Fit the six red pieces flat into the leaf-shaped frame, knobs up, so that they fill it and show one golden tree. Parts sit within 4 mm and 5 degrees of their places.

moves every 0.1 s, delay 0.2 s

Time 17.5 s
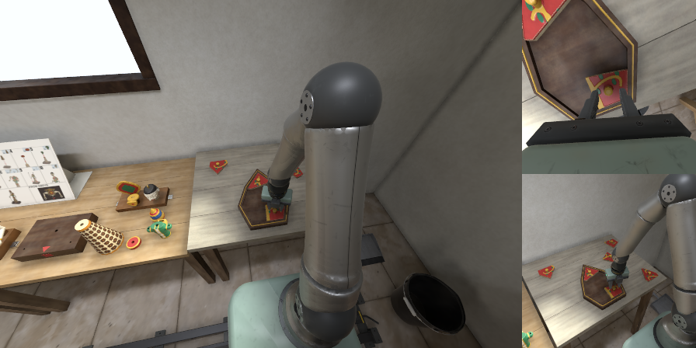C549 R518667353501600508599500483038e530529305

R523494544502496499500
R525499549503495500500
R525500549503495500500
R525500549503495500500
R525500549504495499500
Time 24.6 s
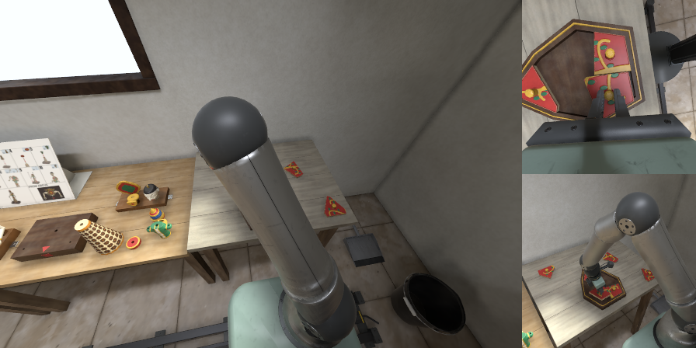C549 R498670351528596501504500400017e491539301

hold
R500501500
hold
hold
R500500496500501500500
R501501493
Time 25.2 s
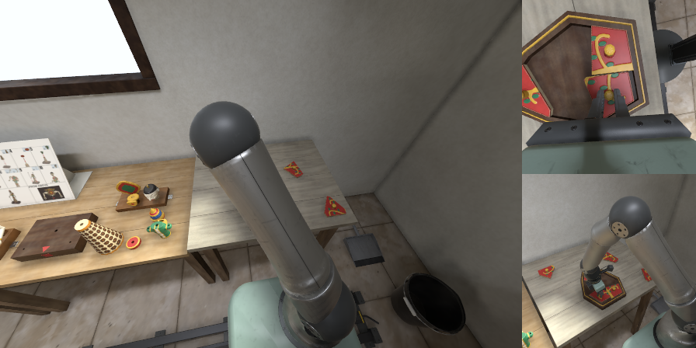C549 R498674351527596501504500400017e489541303

R501501494
R500500496
R500500498
R500500499500500500521
hold
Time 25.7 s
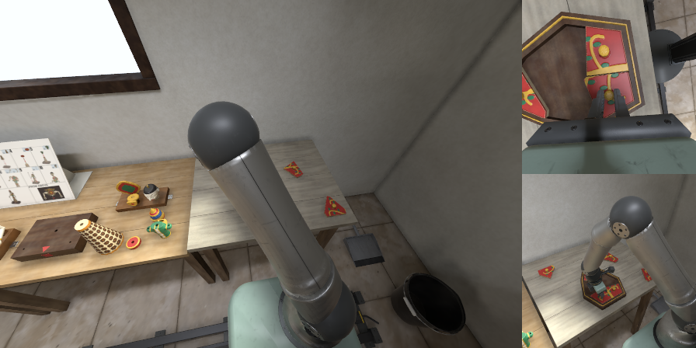C549 R498674349528596501503500400017e489540301

hold
hold
R500498500
R499488501
R498478503500499500500
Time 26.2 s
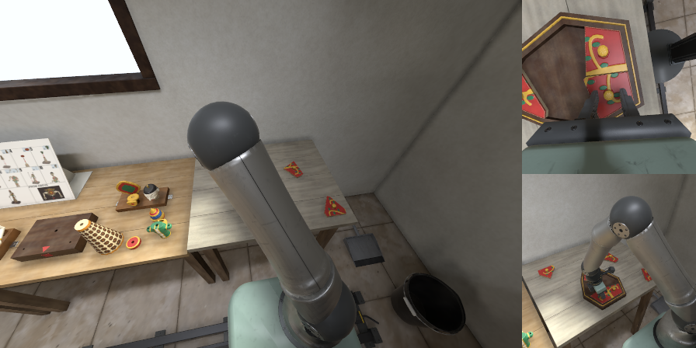C549 R498674348528596501503500400038e489540301

R492476512500500501500
R484480524500501503500
R477488535499503505500
R471495542499504507500
R469500545500505508500
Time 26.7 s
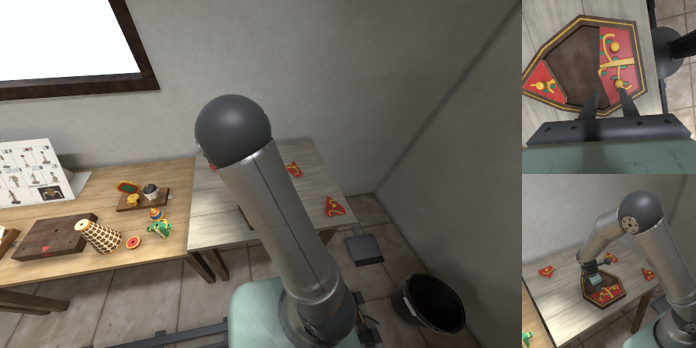C549 R491663359523597501502500400038e493538301

R469500545501505508500
R469500545501505509500
R468501545501505509500
R468501546501505509500
R468501546501505509500
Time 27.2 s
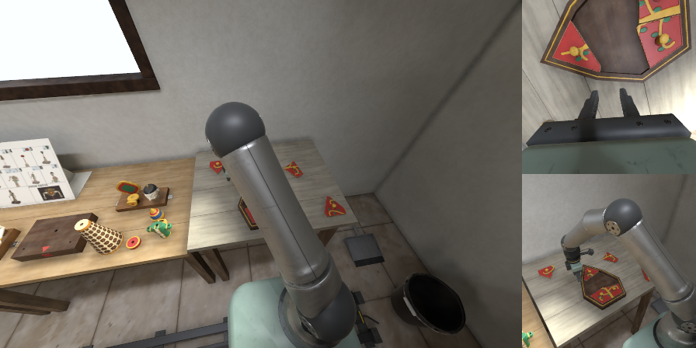C549 R474663383508600499492500400038e491549316

R469501546502505510500
R469501546502505509500
R468502546502505509500
R468504545502505509500
R472510540502504507500
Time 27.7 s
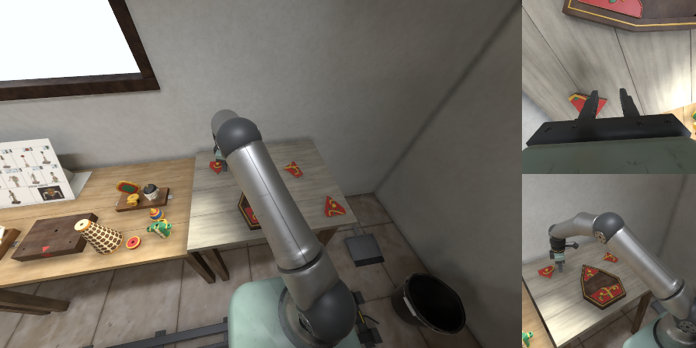C549 R456663409491600501483500402038e490567331

R476517533502503505500
R483519521
R491517510
R496510504501500501500
hold
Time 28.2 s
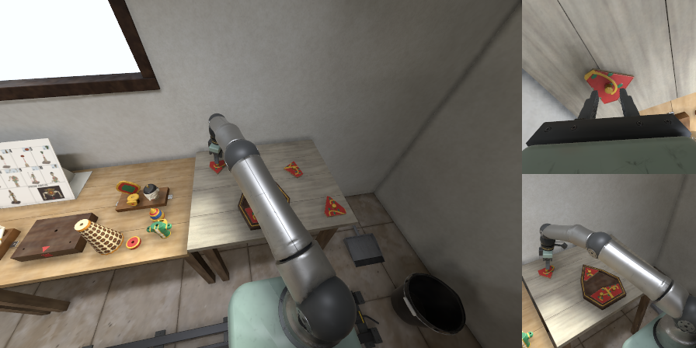C549 R445671423484599504478500402038e489589341

R500500500
hold
R499502500
R497508500
R494515501
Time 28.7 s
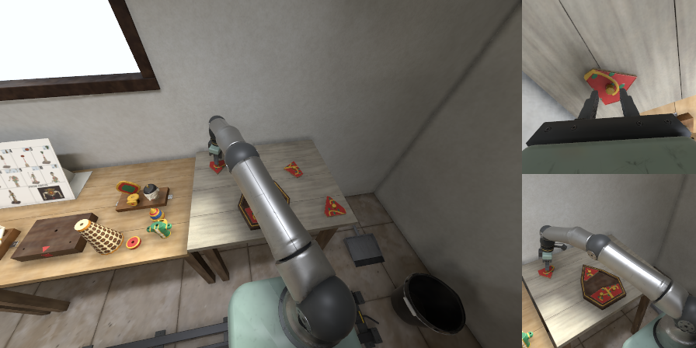C549 R444672424483599504478500402038e489590341

R495515501
R497511500
R499506500
hold
R500500500
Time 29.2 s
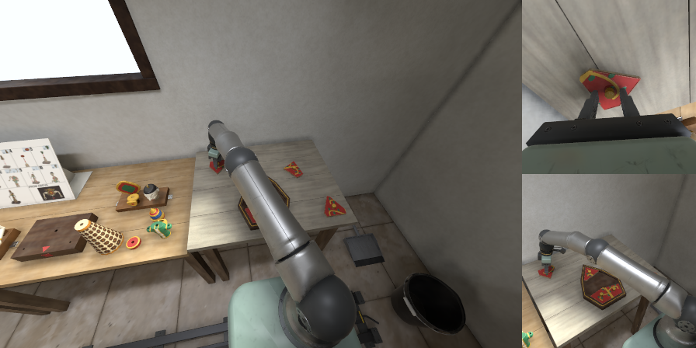C549 R442678424483599504478500402038e488596342

R500499500499500500462
hold
R500500500500500500500
hold
R500498500
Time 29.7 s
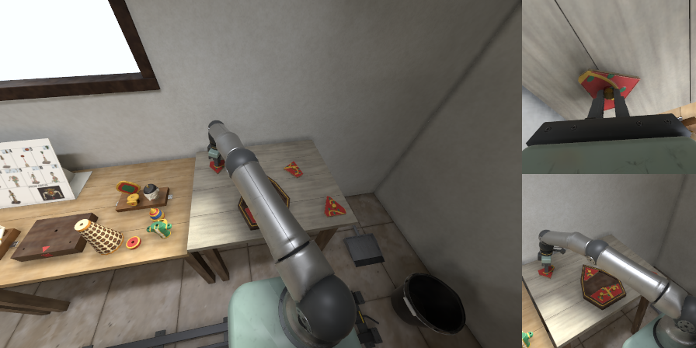C549 R442678424483599503478500402016e488596343

R500488501
R500477500
R500473500
R500476500
R500485500
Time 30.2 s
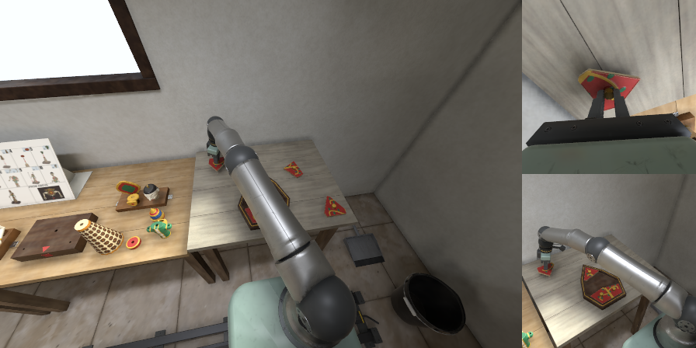C549 R442670424483599504478500402016e488592342

hold
hold
hold
R508497494500497500500
R516493488500494500500
R520491485500489500500
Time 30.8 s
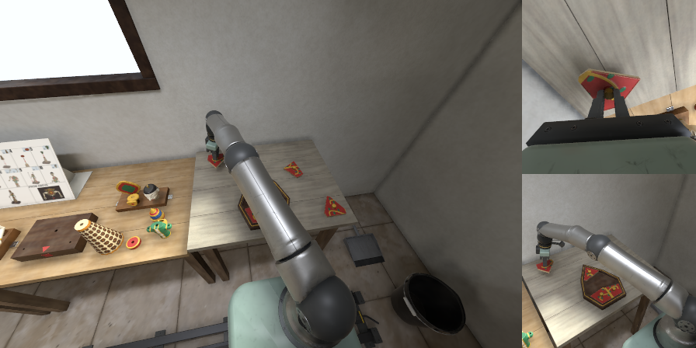C549 R443666424483599503479500402016e489587340

R520493484500484500500
R520494483500479500500
R521494483500474500500
R521496483499471500500
R522497483499469499500
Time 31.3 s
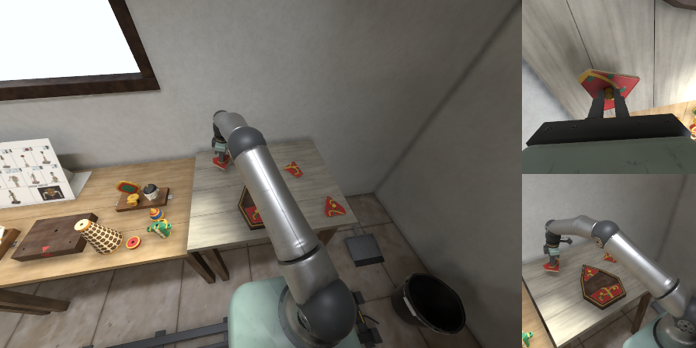C549 R454662415483598499509501400017e496571337

R522498483500468499500
R522499483500468500500
R522500483499468500500
R522500483499468500500
R522500484500469500500
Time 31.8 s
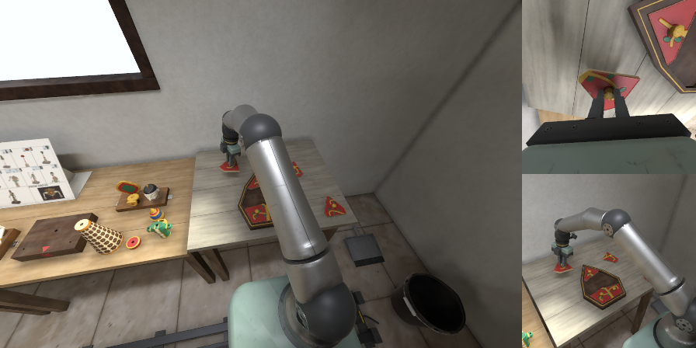C549 R466661406487599490564501423017e504563336

R522500484500469500500e516489498
R522500484499468500500
R523500483499468499500
R522500483500468500500
R522500484500468500500
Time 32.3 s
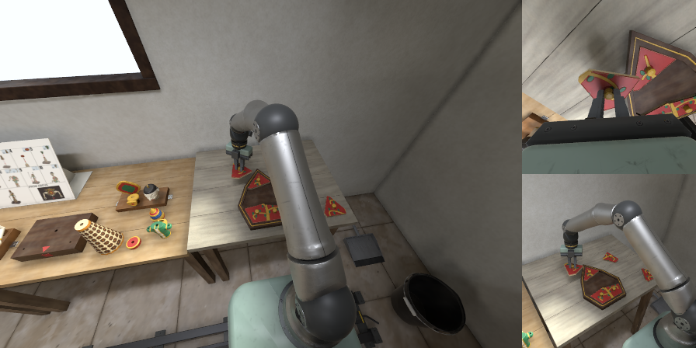C549 R480661396497598483598500481017e512557334

R523499485500469500500
R522499485500469500500
R523500485500468499500
R522500484500468499500
R522500484500469500500
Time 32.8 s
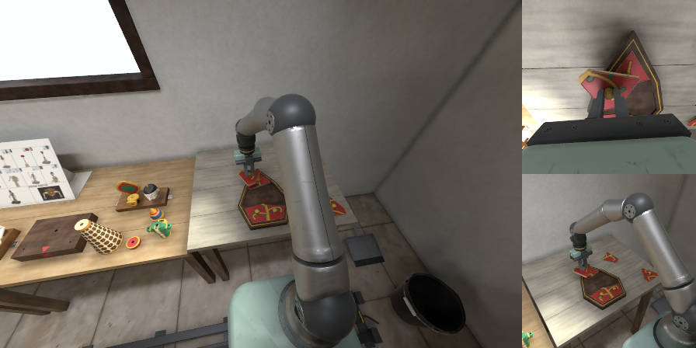C549 R491661388506599484594500535017e519550330

R522499485500470500500
R522500486499473500500
R522500485499476500500
R522500485500482499500
R521501484500487499500
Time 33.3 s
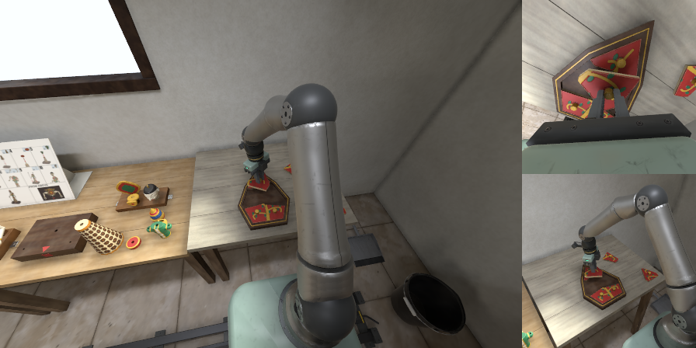C549 R503661379513599489560500580017e526543324

R520504485500493500500
R519507486500497500500
R515513489
R510519493
R505521496
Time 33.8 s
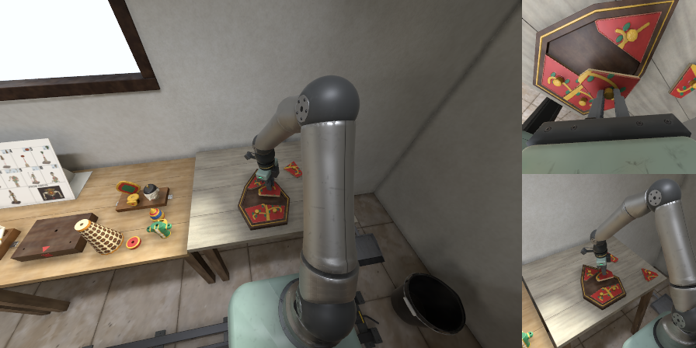C549 R515664371516598492545500590017e530539321

R502519498
R500514500
R500509500
R500504500
hold
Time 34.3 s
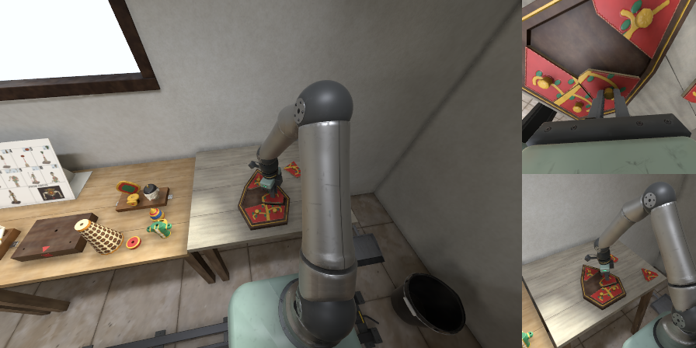C549 R517674370516598492545500589017e529543325

hold
R504501497
R507502494
R506501495
R503500498500499500500
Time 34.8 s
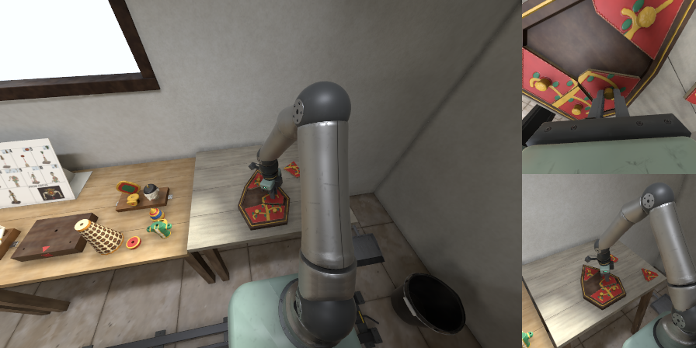C549 R518674369516598492545500589017e530543325

R501500499
R501500500500500500521
hold
R500500500
hold
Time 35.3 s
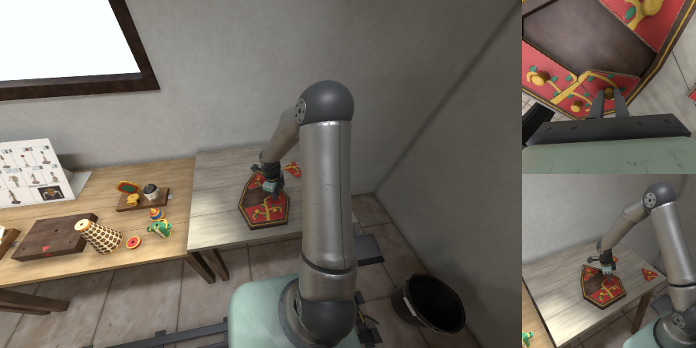C549 R519675368516598492544500590037e530543325

R500498500
R500489500
R501480502500501500500
R505477509500505501500
R510479518500511502500
